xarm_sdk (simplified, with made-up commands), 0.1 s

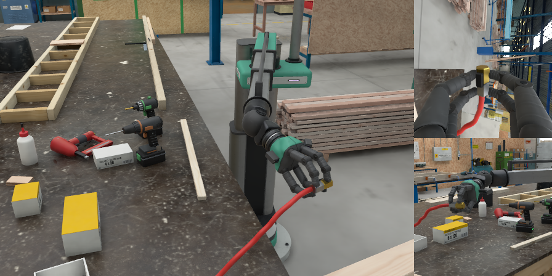R 1240 -90 372, 84 48 -28, 24 13 96, 15, tips 19 -16 145, 18 16 144, -18 15 144, -18 -17 146. Camera 1999 -377 856, -90 4 -43, 4 100 0
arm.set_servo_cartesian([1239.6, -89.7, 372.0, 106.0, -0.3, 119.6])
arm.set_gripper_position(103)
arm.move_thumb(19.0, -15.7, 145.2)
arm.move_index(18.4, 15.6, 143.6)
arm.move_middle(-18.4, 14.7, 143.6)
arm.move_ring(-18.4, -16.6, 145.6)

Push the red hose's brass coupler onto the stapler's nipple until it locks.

arm.set_servo_cartesian([1272.5, -52.3, 396.1, 100.2, 0.0, 114.3])
arm.set_gripper_position(3)
arm.move_thumb(18.8, 14.2, 128.3)
arm.move_index(18.4, -24.0, 118.9)
arm.move_middle(-18.4, -24.0, 119.6)
arm.move_ring(-18.4, 26.6, 116.9)
